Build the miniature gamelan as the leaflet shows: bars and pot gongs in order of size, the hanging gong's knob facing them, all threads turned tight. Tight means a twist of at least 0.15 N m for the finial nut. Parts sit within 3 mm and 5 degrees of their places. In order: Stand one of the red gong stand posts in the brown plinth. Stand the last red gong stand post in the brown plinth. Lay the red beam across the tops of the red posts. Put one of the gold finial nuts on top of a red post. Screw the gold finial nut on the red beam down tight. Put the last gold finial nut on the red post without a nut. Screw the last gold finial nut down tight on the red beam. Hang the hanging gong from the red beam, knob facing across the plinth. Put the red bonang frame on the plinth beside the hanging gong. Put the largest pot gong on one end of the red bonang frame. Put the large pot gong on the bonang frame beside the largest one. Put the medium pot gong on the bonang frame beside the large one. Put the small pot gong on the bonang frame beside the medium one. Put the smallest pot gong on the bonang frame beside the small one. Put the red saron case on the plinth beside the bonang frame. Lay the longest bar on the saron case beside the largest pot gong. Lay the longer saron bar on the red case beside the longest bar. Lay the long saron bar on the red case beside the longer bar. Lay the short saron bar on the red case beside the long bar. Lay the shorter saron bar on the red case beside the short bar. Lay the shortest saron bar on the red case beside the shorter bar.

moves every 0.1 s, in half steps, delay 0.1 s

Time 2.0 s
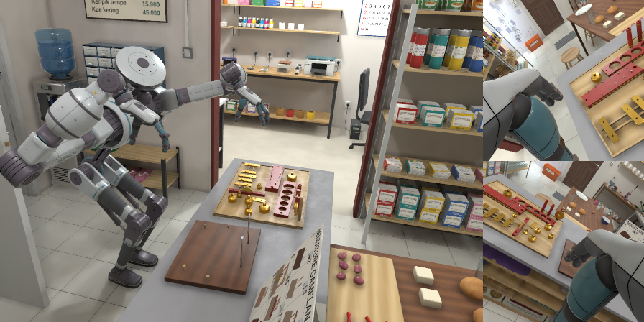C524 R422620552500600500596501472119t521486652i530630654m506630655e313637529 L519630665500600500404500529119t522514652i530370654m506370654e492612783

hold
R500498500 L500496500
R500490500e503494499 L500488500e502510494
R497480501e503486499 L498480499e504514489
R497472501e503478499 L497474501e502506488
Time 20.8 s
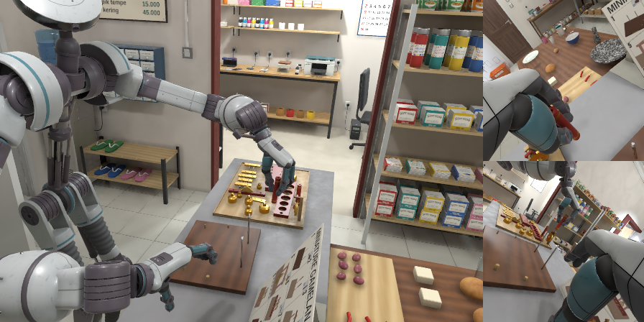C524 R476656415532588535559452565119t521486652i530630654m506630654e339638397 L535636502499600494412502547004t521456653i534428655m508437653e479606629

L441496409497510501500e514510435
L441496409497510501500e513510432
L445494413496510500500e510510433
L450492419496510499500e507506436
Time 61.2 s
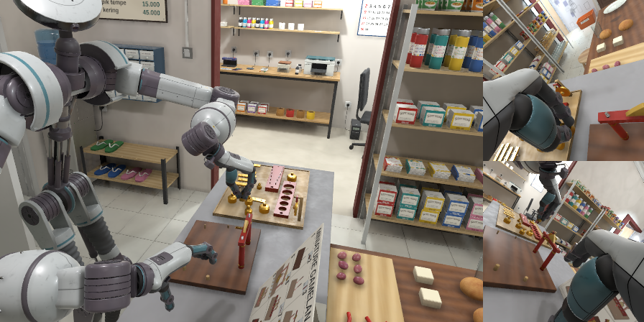C524 R476656415532588535559452565119t521486652i530630654m506630654e339637397 L508643503508599512407511464000t521446650i534437654m504440652e491585598

L503466392500472500500t503483493i496511496m503504499e509410360
L503472392497472501500m502504498e494420363
L503480396497474501500t502483493m500506497e484424368
L503486403498476499500i497513494m500507496e475426375
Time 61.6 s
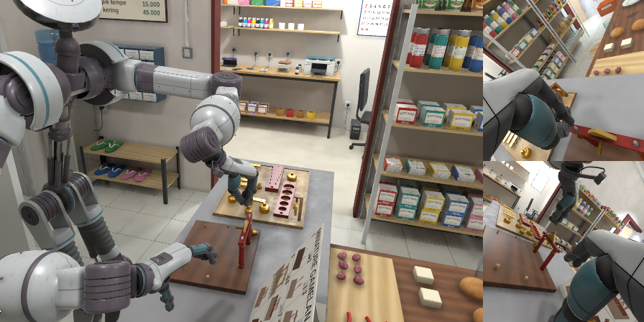C524 R476656415532588535559452565119t521486652i530630654m506630654e339637397 L509637483505599513416511448000t522444650i533436654m508441652e491571575

L501504425498482499500e474454400
L502508462498490499500t502482492e485482449
Lt501487495i498510496m499504498e496496488
L500500504t501494498i499506498m498500500
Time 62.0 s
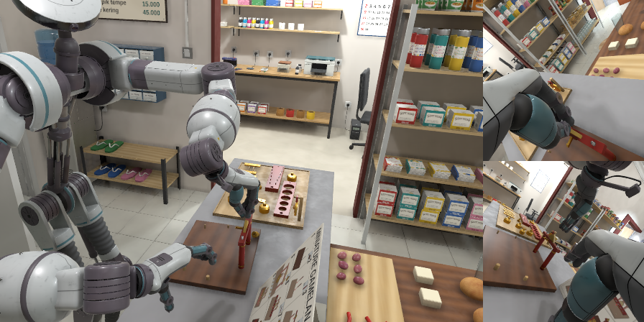C524 R476656415532588536559452565119t521486652i530630654m506630654e339637397 L509637467503599513424511436000t523445650i534436654m509441652e486561554

Lt500502500i499502500m499497502
Lt500507501i499500500m499495502
Lt500507501m500495502
Li500499500m499495502
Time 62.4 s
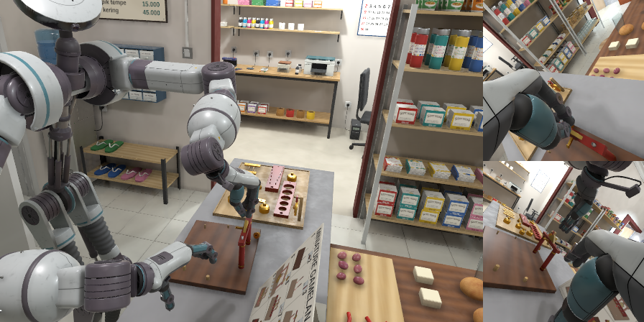C524 R476656415532588535559452565119t521486652i530630654m506630654e339637397 L509637468503599512424511436000t523446650i534435655m508440653e486561554

Lt501506501i502492502m499500499
Lt500521504i500473505m500511484
Lt499542504i495453502m499515461
Lt499551500i491453498m500508451
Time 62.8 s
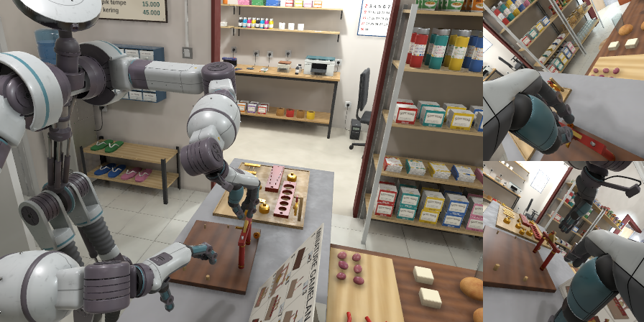C524 R476656415532588535559452565119t521486652i530630654m506630654e339637397 L509637468503599512424511436005t523458653i536425658m507440649e486561554

Lt500538497i489462493m501497459
Li492479494
Lt500507499i495491497
Lt499504499m501500498
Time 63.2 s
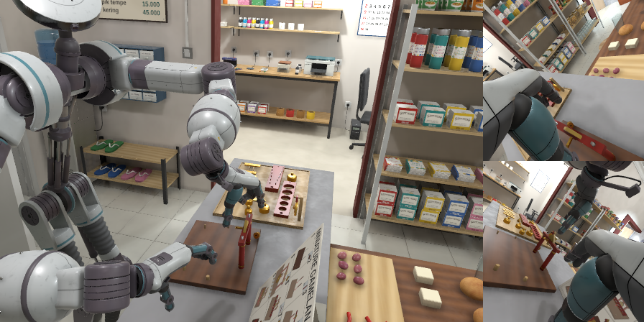C524 R476656415532588535559452565119t521486652i530630654m506630654e339637397 L509637467503599512424511436078t522508653i524372653m508446595e486561554

Lt499504499
hold
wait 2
Lt500501500
hold
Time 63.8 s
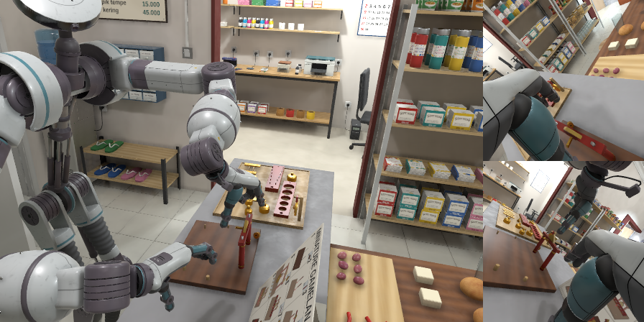C524 R476656415532588535559452565119t521486652i530630654m506630654e339637397 L509637468503599512424511436085t521513652i522370653m509446593e486561554

Lt500497501
L505496510496504499500t500490501i499504501e504482517
L510488525491514495500t500489501i499507502e511454543
L513486539486522492500t500489500i499509501e517450573
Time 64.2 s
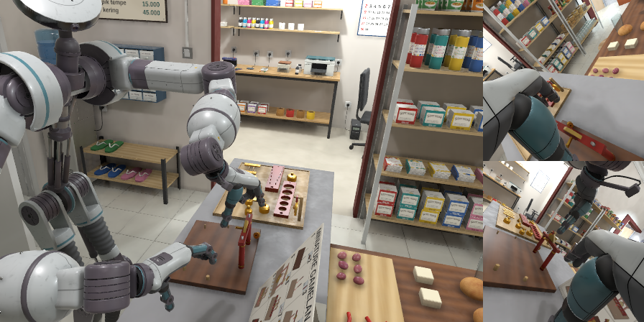C524 R476656415532588535559452565119t521486652i530630654m506630654e339637397 L510637468504599511423510437081t521510653i522371653m509446593e487559556

L516496549482526491500t500490500i500510501e521470596
L518502554478530491500t500490500i500510500e520486610
L519506552477530493500t500489500i500510500e516494620
L519506552477530493500t500489500i500510500e512514626
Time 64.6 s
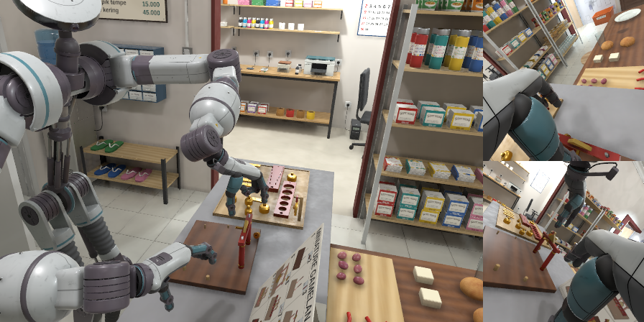C524 R476656415532588536559452565119t521486652i530630654m506630654e339638397 L513636477512599497413509452061t521496653i521384655m509446593e491552575

L517512551477530493500t500489500i500510500e506528631
L519514550476530495500t500489500i500511500e498526630
L519516550475532497500t500490500i500511500e489522629
L518526548477532500500t500491500i501511500e485530625
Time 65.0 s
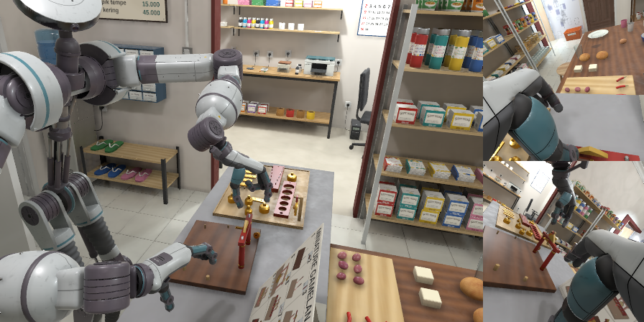C524 R476656415533588536559452565119t521486652i530630654m506630654e339637397 L517637487513597478404507471040t521482653i521398655m509446593e492555601

L517532545477530500500t500492500i501511500e478536620
L519534539474530501500t500492500i501511500e472538612
L516540536473530503500t500502500i500501500
L513548533475530503500t501494499i501508499m500500498
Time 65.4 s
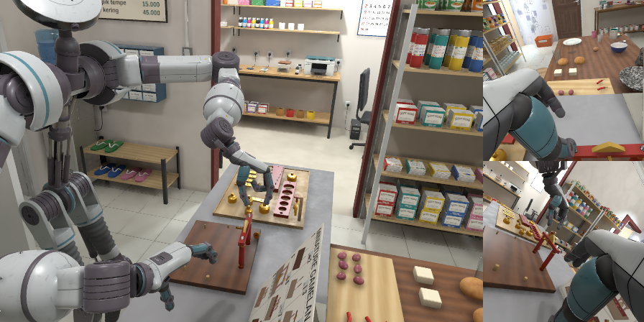C524 R476655415533588535559452565119t521486652i530630654m506630654e339637397 L521644496505590457400504496021t521471653i522413655m509446593e486564631

L515548527475532503500t500501500i500502500m500499500
L515550523474532505500t500497500i500504500m500500501e472538562
L512552519476530508500t500498500m500500501
L511552515477530509500i500504500
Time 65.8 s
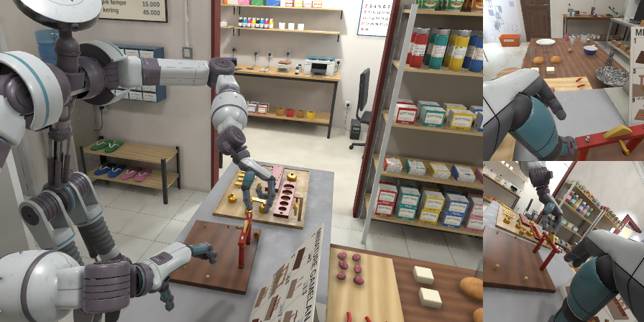C524 R476656415532588535559452565119t521486652i530630654m506630654e339637397 L523654501490582443402501519019t522470653i523416655m509446593e481572644

L512556513477530510500t501488498i502513497m500500497
L511558511482524508500t499500500i500501500m499500500
L507564509490512505500t499500500i500499500m500500501
L503560503495504502500t499504501i499493501
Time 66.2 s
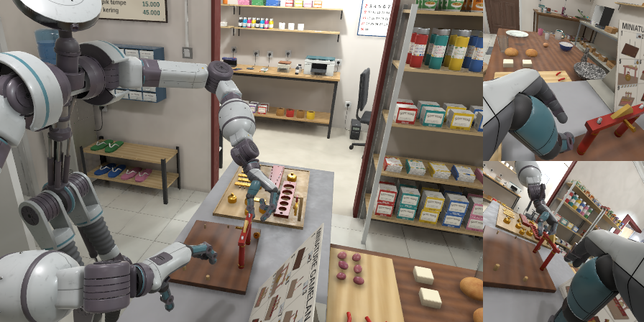C524 R476656415532588535559452565119t521486652i530630654m506630654e339637397 L524664503475573437407499536008t522463652i524424653m508446591e480575645

L502548501
L502526501
hold
hold
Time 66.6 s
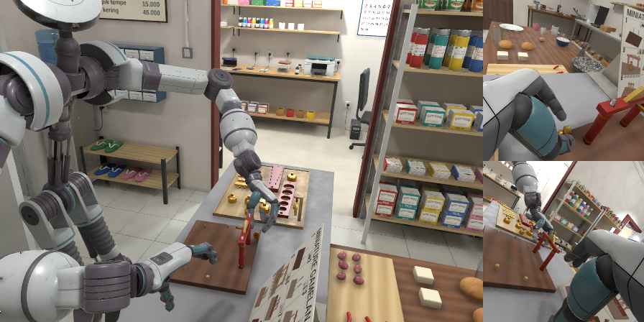C524 R476656415532588535559452565119t521486652i530630654m506630654e339637397 L524674503473571435408499538015t521467653i523418654m509446593e479583644

L501500498
hold
hold
L502500501497502501500
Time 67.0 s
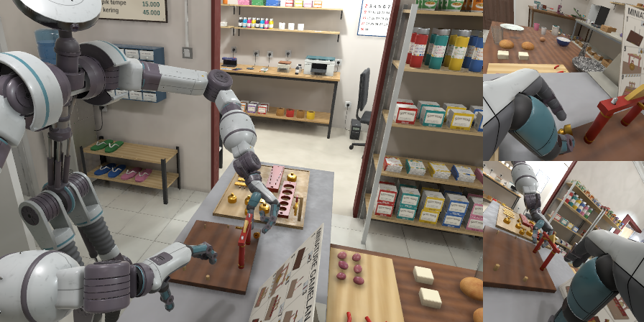C524 R476656415532588535559452565119t521486652i530630654m506630654e339637397 L524674503473571435407499538015t521467653i523418654m509446593e479584644

L503504499490508505500
L505508498479514509500
L507510498474516512500
L509512499474516512500
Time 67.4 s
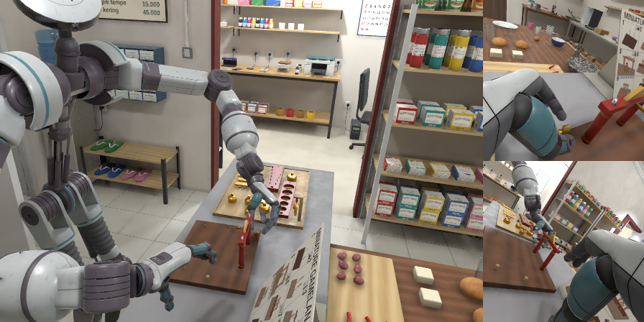C524 R476656415532588535559452565119t521486652i530630654m506630654e339637397 L524675503467565432410499543015t521467653i523418654m509446593e480584642

L504516500484510509500
L502522501
L500520500
L498516499
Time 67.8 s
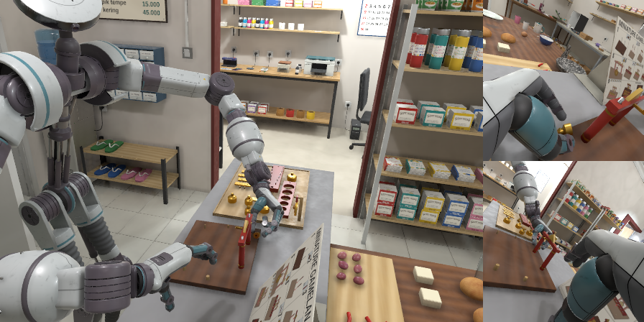C524 R476656415532588535559452565119t521486652i530630654m506630654e339637397 L525678502458554427413500550015t521467653i523418654m509446593e481587638

L498510499
hold
hold
Lt497501500
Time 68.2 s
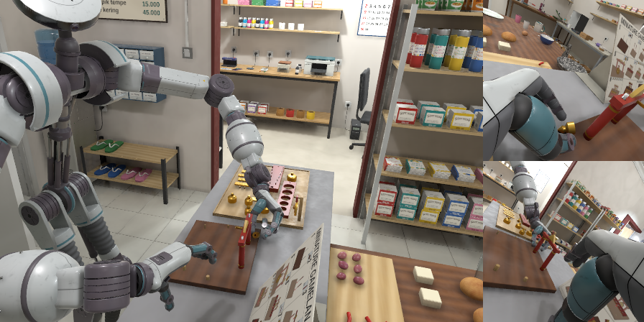C524 R476656415532588535559452565119t521486652i530630654m506630654e339637397 L525679503458554427413499550014t524466653i523418654m509446593e481588638

Lt496501500
Lt495501501
hold
Lt497499500
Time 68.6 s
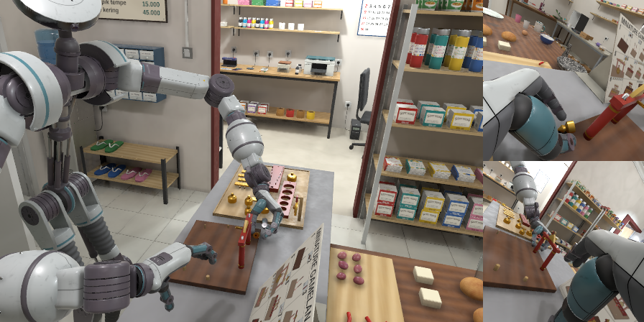C524 R476656415532588535559452565119t521486652i530630654m506630654e339637397 L525679502458554427413499550015t524466653i523418654m509446593e481588637

Lt497496500i500503501
Lt497494500
Li500504500
Lt497494500i501506500
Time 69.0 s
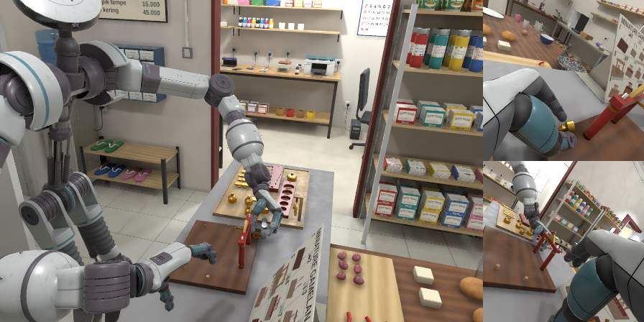C524 R476656415532588535559452565119t521486652i530630654m506630654e339637397 L525679503458554427413499550011t524464654i523420655m509446593e481588637

Lt497493499i501506500
Lt497492499i501506500
Lt497493498i500504499m500500499
Lt497490497i501508497m500500496
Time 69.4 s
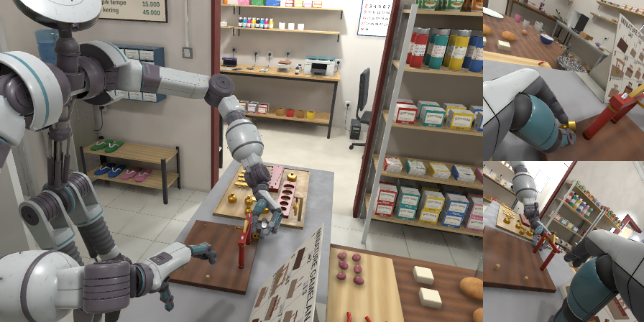C524 R476656415532588535559452565119t521486652i530630654m506630654e339637397 L525679502458554427413499550004t525459654i524425655m509446593e481588637

Lt498485495i502513495
L502502501t498485495i502513496m500500496
L502496501m500500496
L502488501m500500496
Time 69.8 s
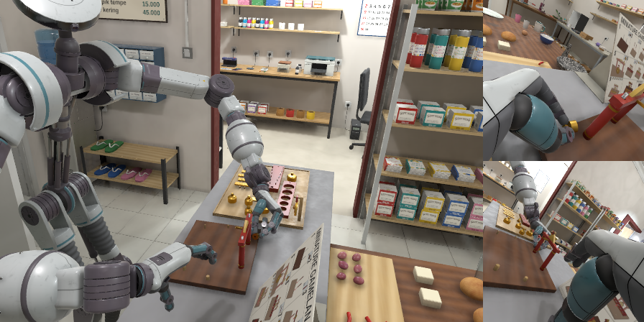C524 R476656415532588535559452565119t521486652i530630654m506630654e339637397 L525679502458554427413499550000t524455653i524429654m509445589e481588638

L500480500t499490497i501509497m500500496
L498476499t499498500i500501500m500500496
L500472500m500500496
L502472501t499504502i499496502m500500509
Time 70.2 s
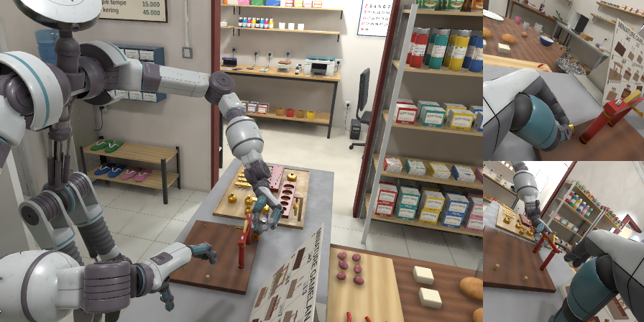C524 R476656415532588535559452565119t521486652i530630654m506630654e339637397 L525674502458554427413500549000t522450652i525433654m509445583e481584639

L500484500t500501502i500500502
Lt500499501
L500500500t500496500i501505500
Lt500494498i501507498m500500499
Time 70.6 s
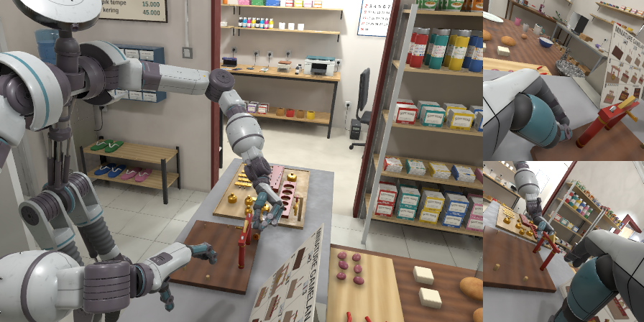C524 R476656415532588535559452565119t521486652i530630654m506630654e339637397 L525672502458554427413500550000t522451653i525432656m509445593e482582639

Lt501489497i502512496m500501496
Lt501489497i502512496
L500500500t500496499i500504499m500500496
L499502497t500499499i500501499m500500498
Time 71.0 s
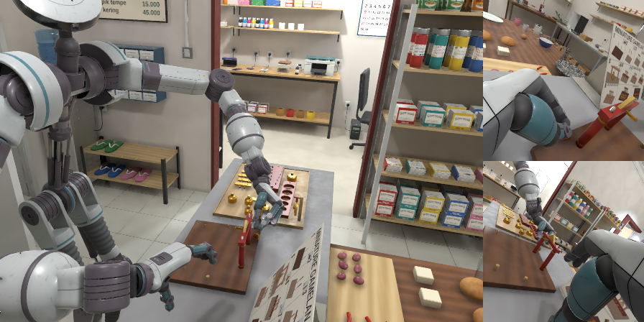C524 R476656415532588535559452565119t521486652i530630654m506630654e339637397 L525672502458554427413500550000t521449653i525434655m509446589e482582639

L496504494503500499500t500509500i499491501m500500501
L495506492503500497500t501515500i499489499m500500504
L494504489503500497500t500521500i498480500m500500505
L495504492
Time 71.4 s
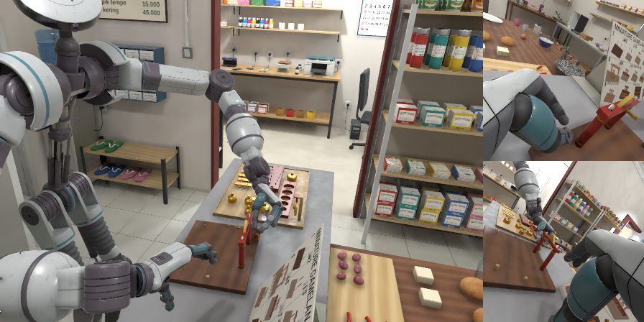C524 R476656415532588535559452565119t521486652i530630654m506630654e339637397 L524673501459556428413500550009t522463653i524422655m509446591e482583639

L498502495503500499500
Li499497500
hold
hold
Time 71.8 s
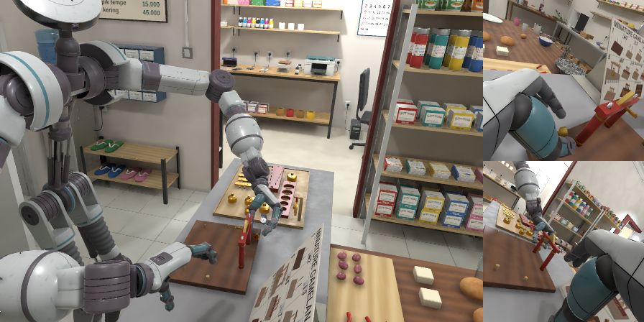C524 R476656415532588535559452565119t521486652i530630654m506630654e339637397 L524673500459557429413500550022t521471653i522412655m509446593e482583638

hold
Lt500499500
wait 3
L499506491498506499500
L498514482497510501500
L499522485
L500524496502502501500
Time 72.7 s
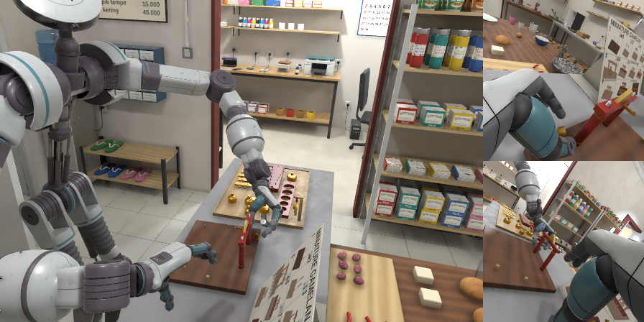C524 R476656415532588535559452565119t521486652i530630654m506630654e339637397 L523674498457557430415500553022t521471653i522412655m509446593e483583635

L499522502
L499514502
L499510502
hold
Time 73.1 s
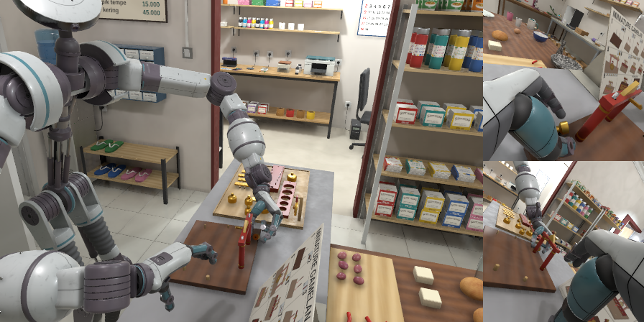C524 R476656415532588535559452565119t521486652i530630654m506630654e339637397 L523679498456557431416500554021t522471653i522412655m509446593e484585633

hold
hold
L500506500t498501501
hold
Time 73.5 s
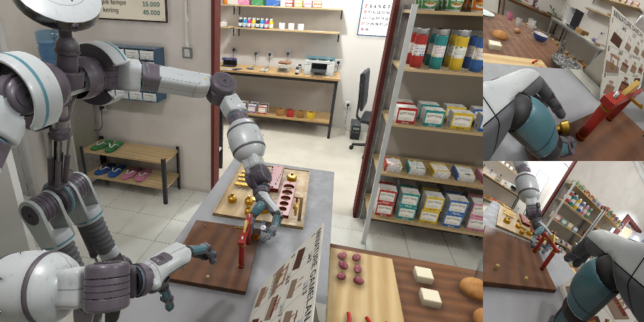C524 R476656415532588535559452565119t521486652i530630654m506630654e339637397 L523679498456557431416499554022t523471653i522412655m509446593e484585632

L498506499t497501501
L499506497t496501500
hold
Lt495501500
Lt496497500i500503500
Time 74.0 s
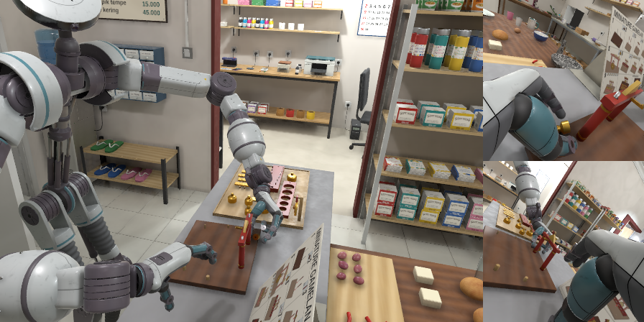C524 R476656415532588535559452565119t521486652i530630654m506630654e339637397 L523679498455557431416499554022t524471654i522412655m509446593e484585632

Lt497494500i501506500
Li501506500
Lt498493499i501507500
Lt497493499i500506500
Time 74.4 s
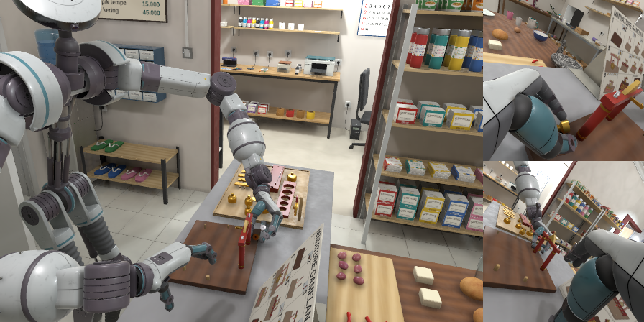C524 R476656415532588535559452565119t521486652i530630654m506630654e339637397 L523679498455557431416499554016t524468654i523418655m509446593e484585632

Lt497493499i501506500
Li501506500
Lt497494500i501506500
Lt497499499i500502499
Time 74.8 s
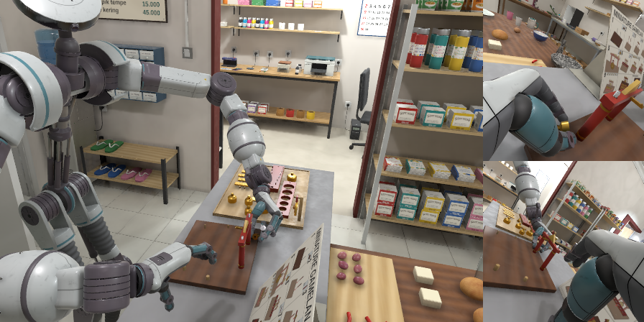C524 R476656415532588535559452565119t521486652i530630654m506630654e339637397 L523679498455557431416499554008t525464654i524425656m509446593e484585632

Lt497493498i501507498m500500499
Lt498488496i502512496m500500496
Lt498484495i502515495
Lm500500496
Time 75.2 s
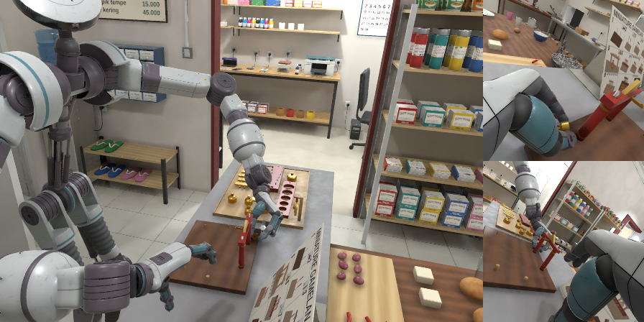C524 R476656415532588535559452565119t521486652i530630654m506630654e339637397 L523679498455557431416499554006t525462653i524427655m509446590e484585632

L500498500m500500496
L500492500m500500496
L502484501t498488497i502512496m500500496
L502478501t499492499i501508498m500500496
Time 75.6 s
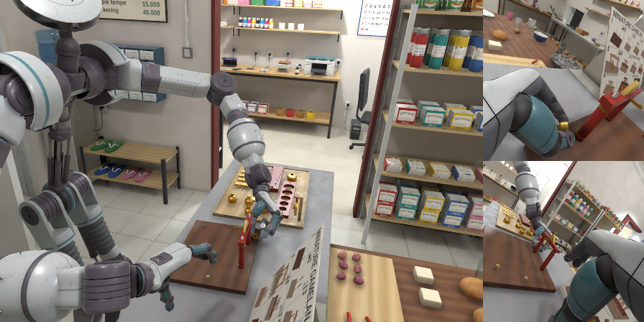C524 R476656415532588535559452565119t521486652i530630654m506630654e339637397 L523678498456557431416499554005t523462653i524426655m509446585e484585633

L500472500t500494499i501507498m500500496
L497470501m500500496
L499482502t501493498m500499497
L500494500
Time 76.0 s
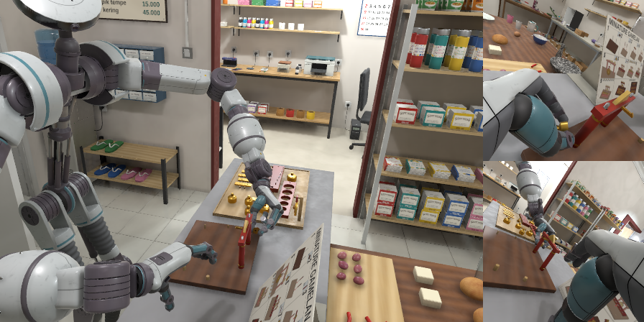C524 R476655415532588535559452565119t521486652i530630654m506630654e339637397 L523672498456557431415500553006t522463653i524426655m509446580e484580634

hold
hold
L495498513
L489496530
